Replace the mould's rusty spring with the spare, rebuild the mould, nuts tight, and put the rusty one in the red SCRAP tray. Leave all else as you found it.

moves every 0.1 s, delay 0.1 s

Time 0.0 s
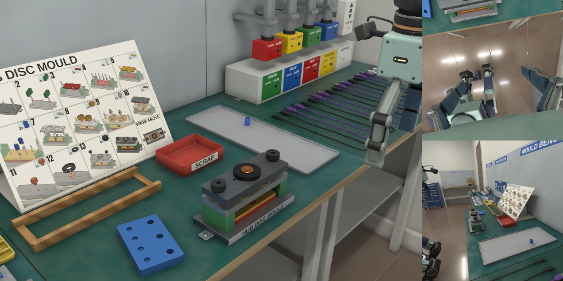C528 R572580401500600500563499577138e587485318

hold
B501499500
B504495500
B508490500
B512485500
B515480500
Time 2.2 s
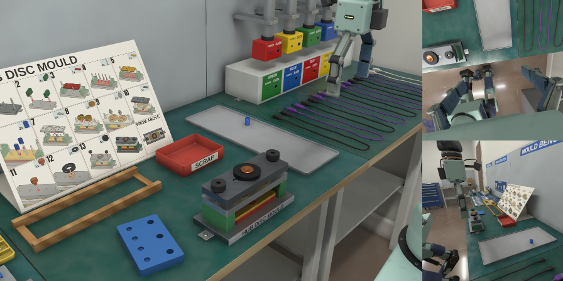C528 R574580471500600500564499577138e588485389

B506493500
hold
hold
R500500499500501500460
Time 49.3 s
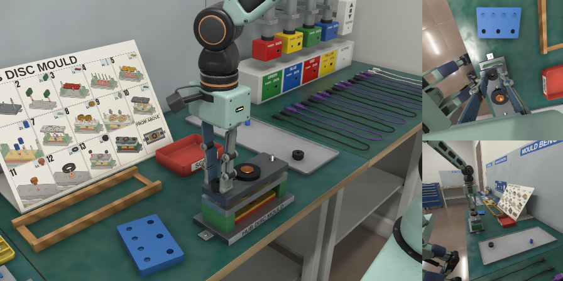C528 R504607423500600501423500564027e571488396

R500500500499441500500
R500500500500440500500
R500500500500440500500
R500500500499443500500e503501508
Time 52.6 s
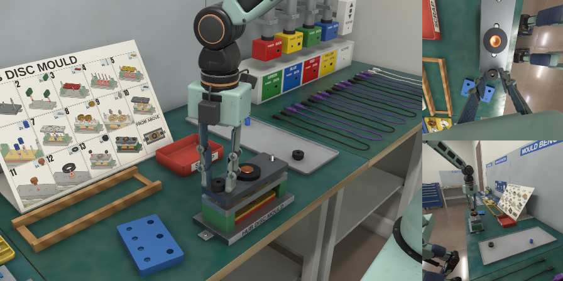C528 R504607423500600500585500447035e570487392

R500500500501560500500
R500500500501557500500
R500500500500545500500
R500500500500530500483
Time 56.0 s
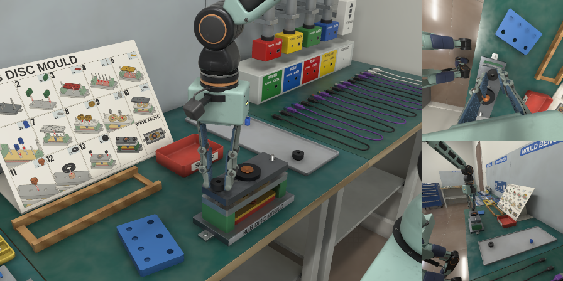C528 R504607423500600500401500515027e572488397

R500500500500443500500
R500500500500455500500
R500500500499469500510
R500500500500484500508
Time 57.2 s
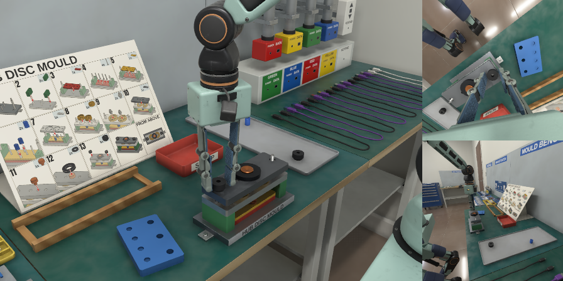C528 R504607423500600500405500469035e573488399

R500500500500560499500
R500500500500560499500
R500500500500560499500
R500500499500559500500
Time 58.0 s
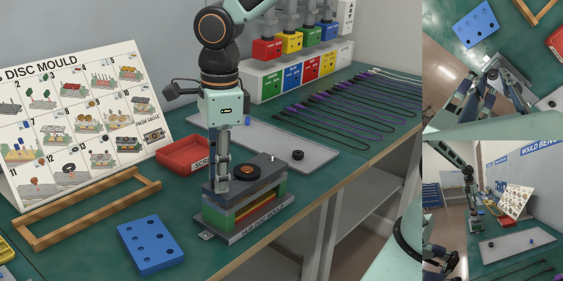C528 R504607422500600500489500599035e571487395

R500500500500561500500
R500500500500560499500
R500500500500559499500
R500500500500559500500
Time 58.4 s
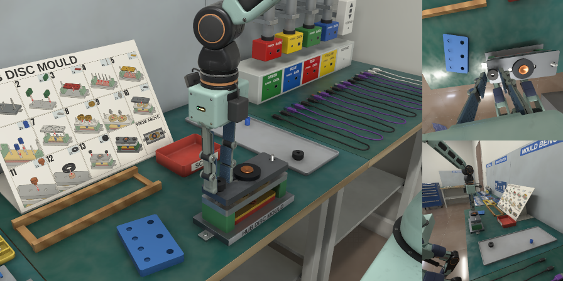C528 R504607423500600500571500570035e571487394

R500500500500559500500
R500500500500560499500
R500500500500560499500
R500500500500560500500
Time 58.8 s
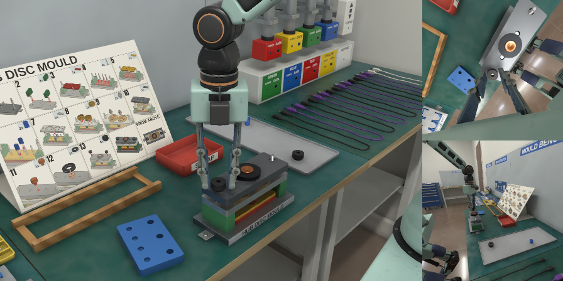C528 R504607423500600500599500489035e570487393

R500500500501560500500
R500500500500559499500
R500500500500559500500
R500500500500558500500
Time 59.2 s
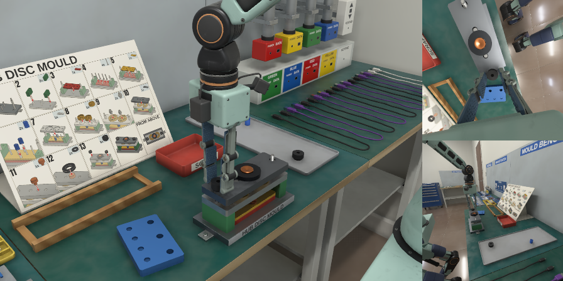C528 R504607423500600500544500410035e569487391

R500500499500545500500
R500500500500530500483
R500500500500515500500
hold
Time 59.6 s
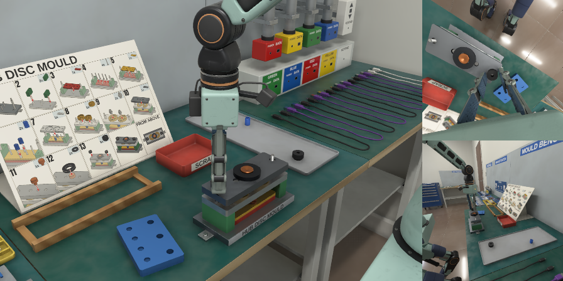C528 R504607422500600500498500400030e569487390

hold
hold
hold
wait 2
R500500499500475500500
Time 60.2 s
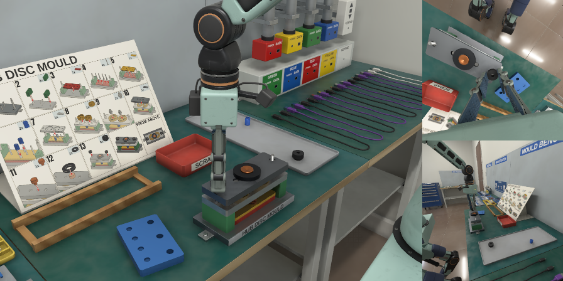C528 R504607423500600500496500400027e569487390

R500500499500450500500
R500500499500440500500
R500500499500440500500
R500500499500440500500
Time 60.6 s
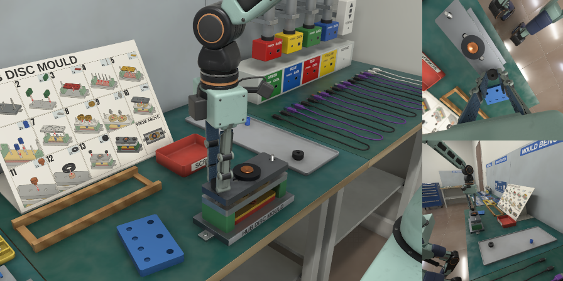C528 R504607423500600500560500420027e569487391

R500500499500439500500
R500500499500440501500
R500500500500440501500
R500500500500439500500
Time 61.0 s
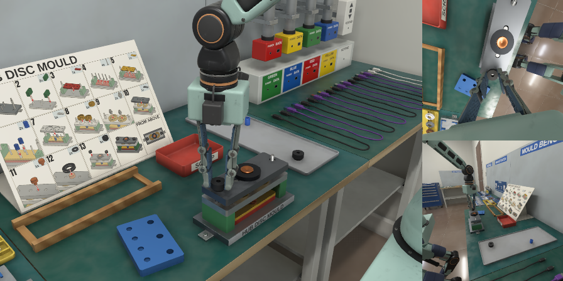C528 R504607423500600500600500497027e570487392

R500500499499440500500
R500500499499441501500
R500500499499441501500
R500500499499440500500
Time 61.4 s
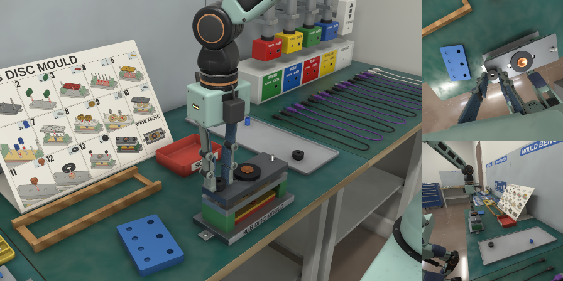C528 R504607423500600501565499576027e571487393

R500500499499440500500
R500500499499440500500
R500500499499441500500
R500500499499441500500
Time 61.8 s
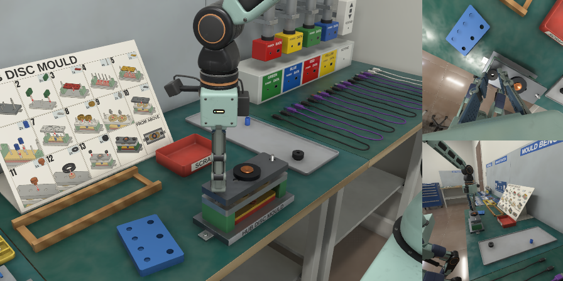C528 R504607423500600501480499598027e571487395

R500500499499441500500
R500500499499441500500
R500500499499441500500
R500500499499441500500
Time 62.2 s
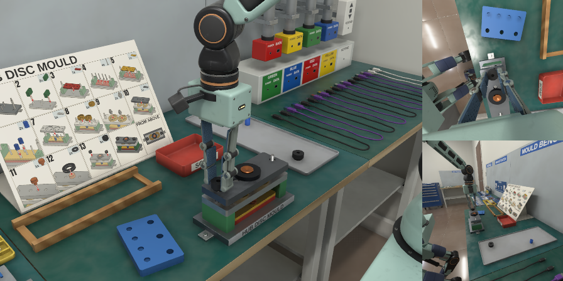C528 R504607423500600501411499546027e572487396

R500500499499440500500e502501508
R500500499499439500500
R500500499499443500500
R500500499499455500500
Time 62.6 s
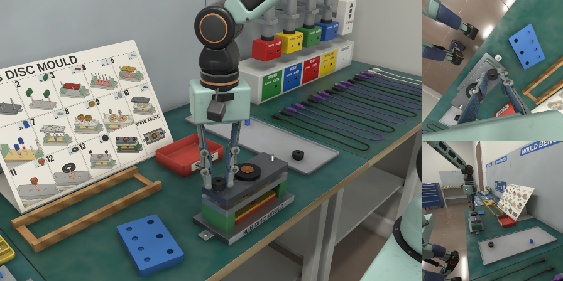C528 R504607423500600501404500471027e573488398

R500500499499470500510
R500500499500484500508
hold
hold
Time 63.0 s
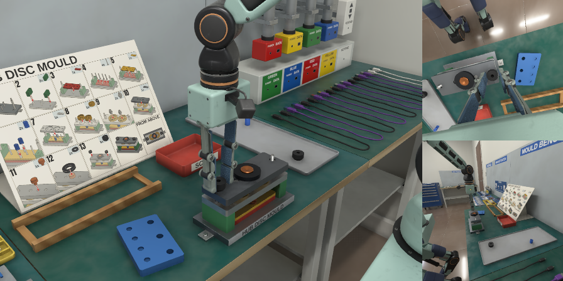C528 R504607422500600501430500429035e573488399

hold
hold
R500500500499524500500
R500500500500547500500
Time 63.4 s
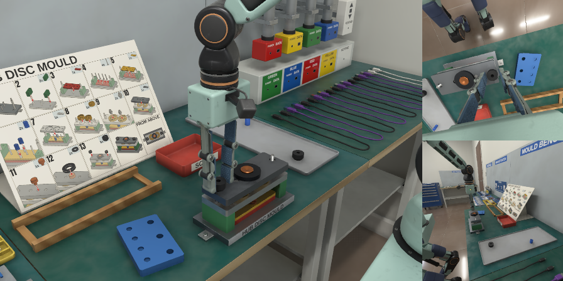C528 R504607422500600500427500432035e573488399

R500500500500556499500
R500500500500556499500
R500500501500556500500
R500500500500556500500
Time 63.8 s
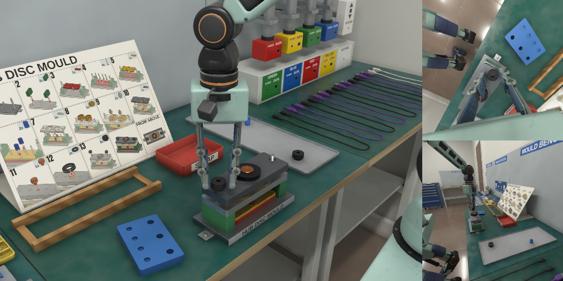C528 R504607423500600500402500518035e572487397

R500500500500557500500
R500500500500556499500
R500500500500557499500
R500500500500556499500
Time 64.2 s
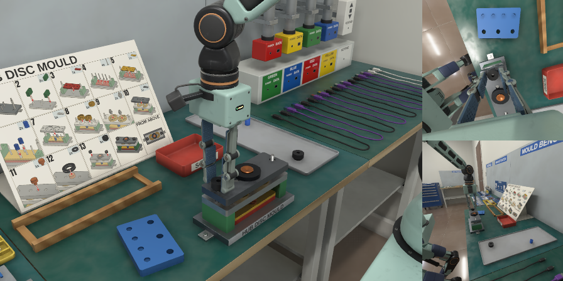C528 R504607422500600500440500580035e572487396

R500500500500556500500
R500500500500556500500
R500500500500556500500
R500500500500557499500
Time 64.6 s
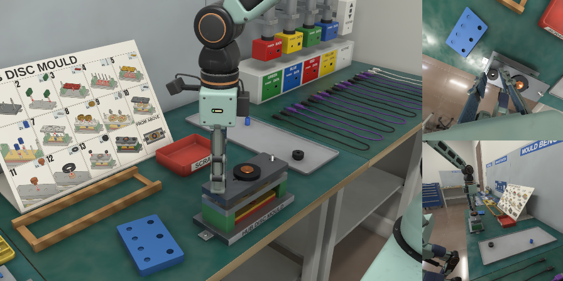C528 R504607422500600500519500598035e571487394

R500500500500557499500
R500500500500556500500
R500500500500556500500
R500500500500557500500
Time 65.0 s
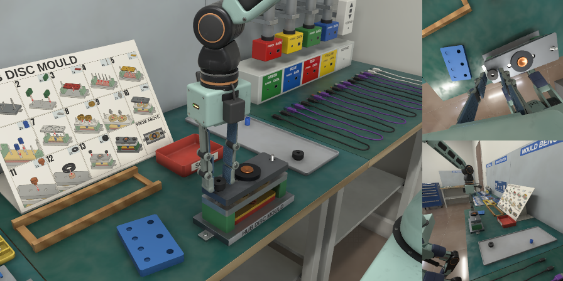C528 R504607423500600500587500550035e571487393

R500500500500556499500
R500500500500556499500
R500500500500556500500
R500500500500554500500
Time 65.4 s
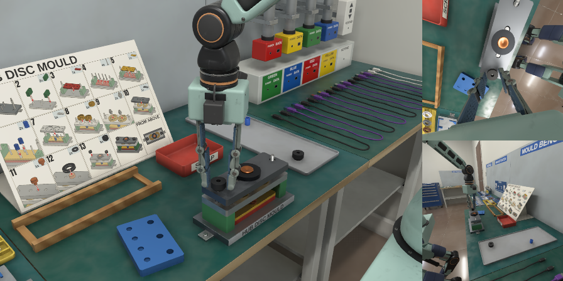C528 R504607423500600500595500468035e570487392

R500500500500540500500
R500500500500526500483
R500500500500512500500
hold
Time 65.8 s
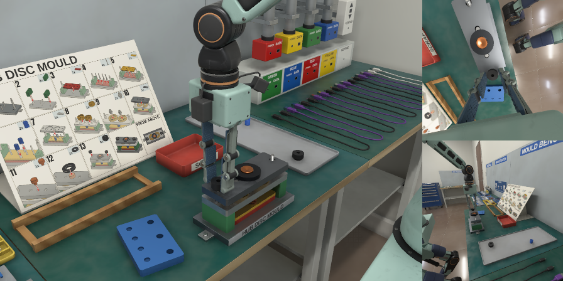C528 R504607423500600500565500424031e570487391

hold
hold
hold
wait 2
R500500500500477500500
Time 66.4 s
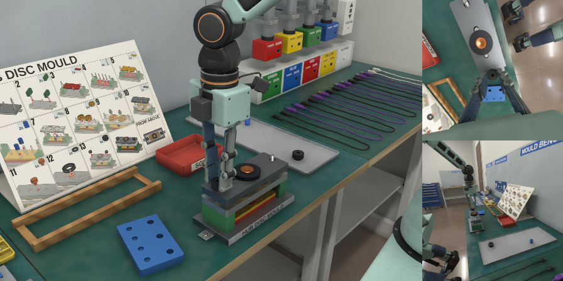C528 R504607423500600500565500424027e570487391

R500500500500455500500
R500500500500447500500
R500500500500446500500
R500500500500445500500
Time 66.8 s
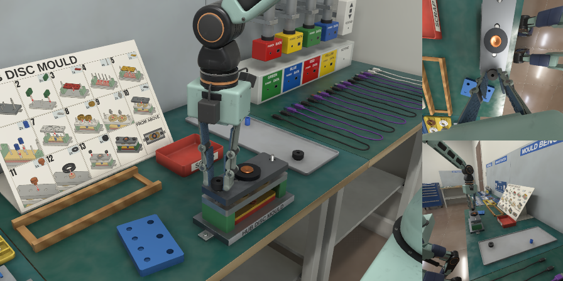C528 R504607423500600500594500467027e570487392

R500500500500446501500
R500500500500446501500
R500500500500445501500
R500500500500446501500
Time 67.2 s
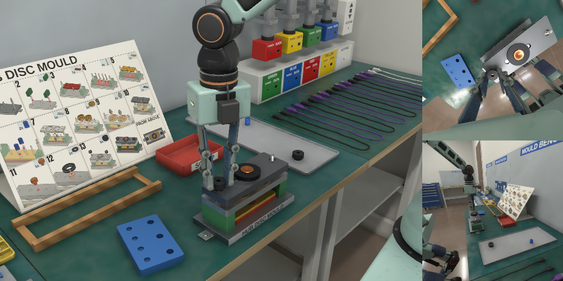C528 R504606423500600500584499555027e570487393

R500500500500446501500
R500500500499446501500
R500500500499446501500
R500500499499446501500
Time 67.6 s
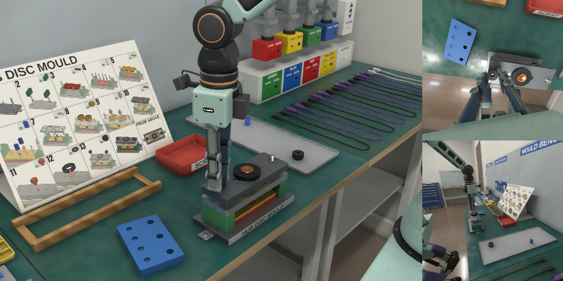C528 R504606423500600500527499596027e571487394

R500500499499446500500
R500499499499445500500
R500499499499445500500
R500498499499445500500
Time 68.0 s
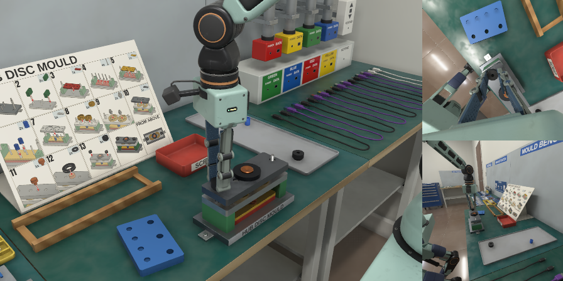C528 R504606423500600500440500580027e572487395

R500498499499446500500
R500497499499446500500
R500497499499446500500
R500497500499445500500
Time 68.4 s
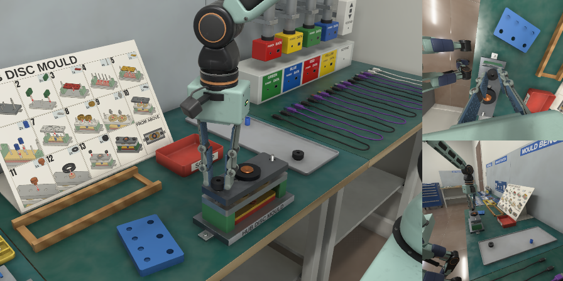C528 R504606423500600500402500522027e572487396

R500499500500449500500
R500500499500468501500
hold
hold
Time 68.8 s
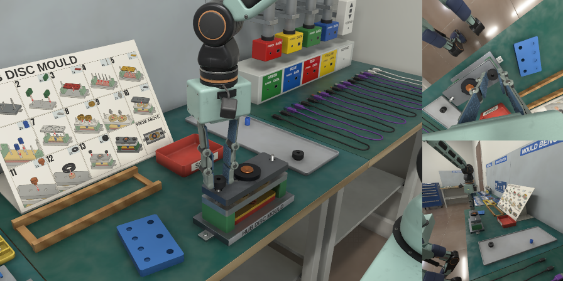C528 R504606423500600500410500456027e573487397

R500500500
R500499500
R500494500
R501489502
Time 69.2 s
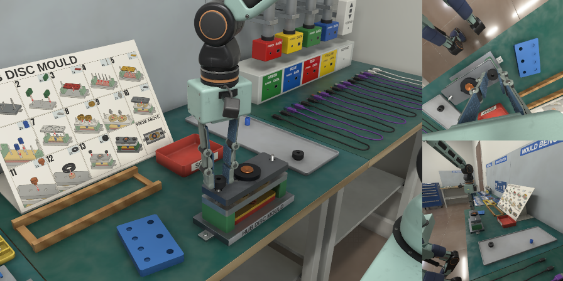C528 R504605423500600500411500455027e573487396

R505488512500503500500
R511490525500507500500
R518496540500511500500
R523501550500513499500
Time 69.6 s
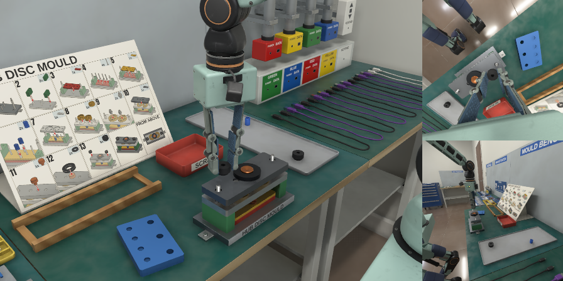C528 R507601430500600500408500461027e575487396

R525505556500514499500
R526508557501515500500e502505524
R526510557501515500500e502507527
R526511557501515500500
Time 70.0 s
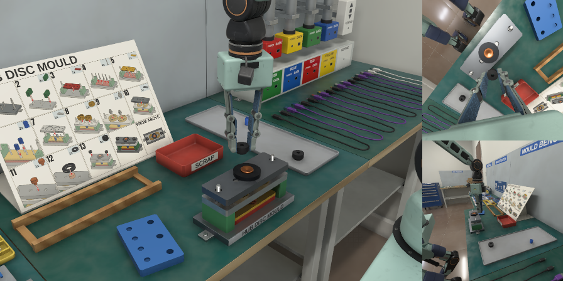C528 R520604457500600499401500485027e576489407

R525513556501515500500
R526515557501515500500
R526517556501515500500
R525518555501515499500
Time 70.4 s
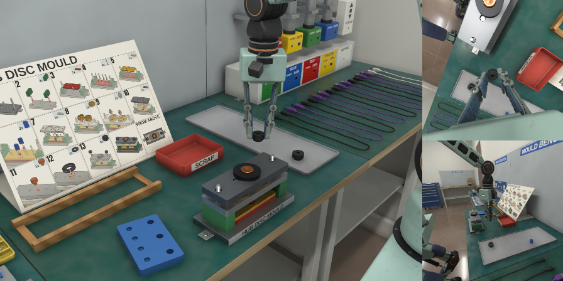C528 R530609478500600499400500504027e576493417

R524522553501514499500
R522526549501514500500
R518529539501511500500
R512530527501507500500
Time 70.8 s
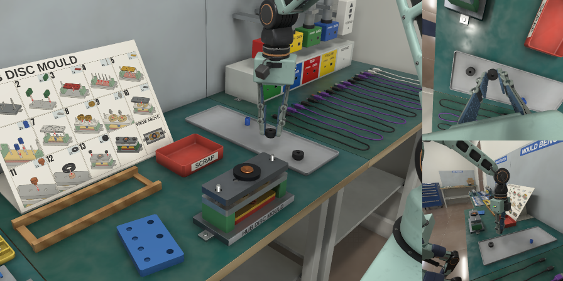C528 R541621502500600499404501527027e575505436

R505525513
R501518504501501500500
R500511499
R499507499
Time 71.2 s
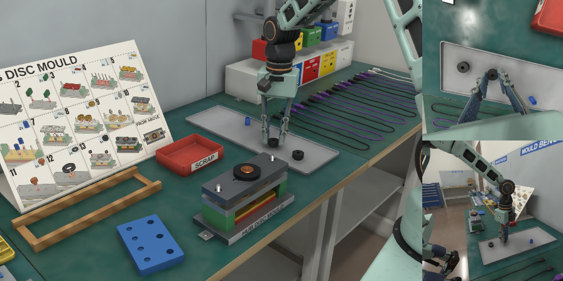C528 R543629505500600500404500530027e574509441

hold
hold
R499501500500500500511
hold
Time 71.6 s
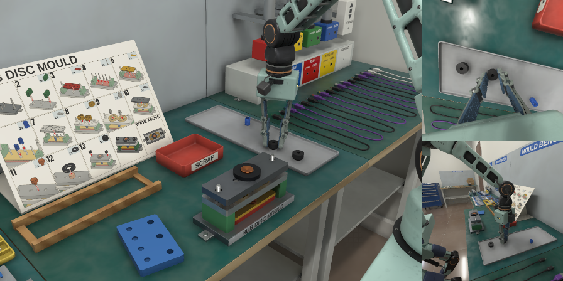C528 R542630505500600500404500530028e574509441

hold
R500500500
hold
hold
R500488500
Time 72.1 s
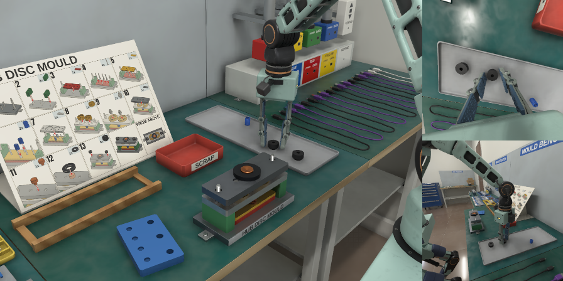C528 R542630505500600500404500530038e574509441

R500476499500501500540
R497469491500503500540
R493468480500506500540
R488469466500509500540
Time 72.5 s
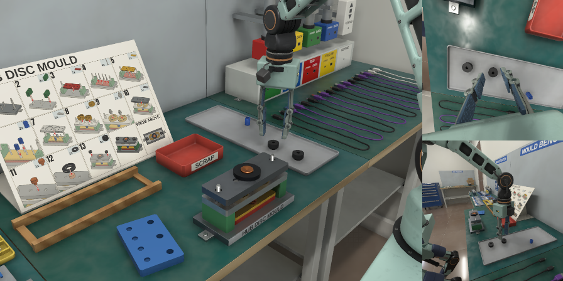C528 R541618501500600500406500534058e575503434

R485472455500511500500
R483477448499511500500
R482481445499511500500
R481485445499511500500
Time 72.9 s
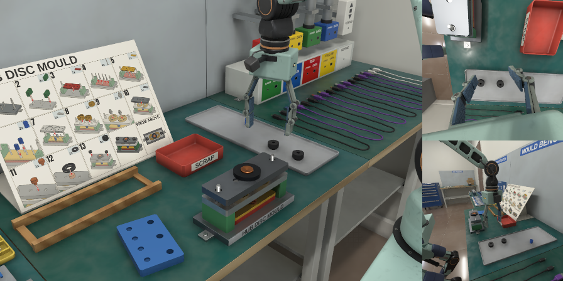C528 R535609483500600501412500547086e575495421

R480488443499511500500
R480491443499511500500
R481494444499511499500
R481498444499511499500
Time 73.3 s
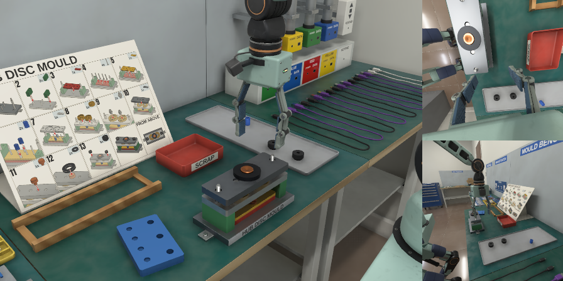C528 R526604459500600501421499561086e576488404

R482502448499510500500
R487509460499507500500
R491515473499504500500
R496515487
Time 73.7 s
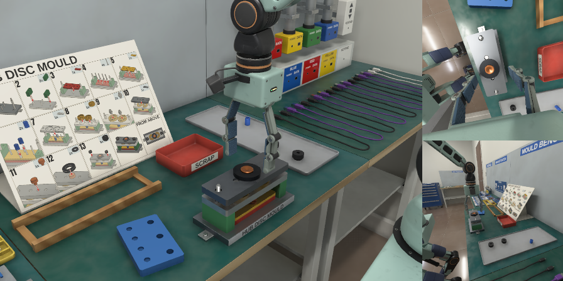C528 R519607438501600501430500571086e577486395

R499512496
R500509500
R499507501
R500504501
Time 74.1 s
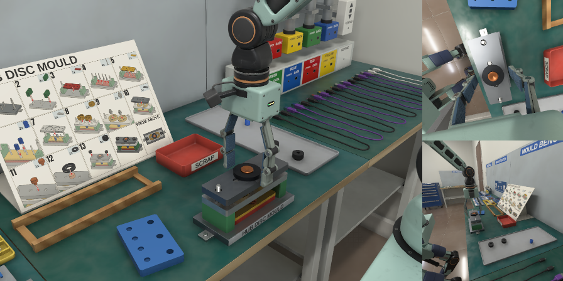C528 R519611437500600500430500571086e575487397

R500502500
R500501500
hold
hold
hold
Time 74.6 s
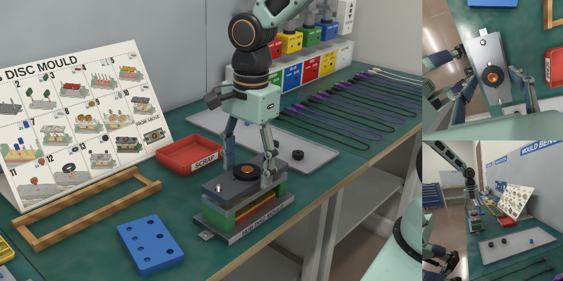C528 R519612437500600500430500571086e575487398

R500500500500500500474
hold
hold
hold
hold
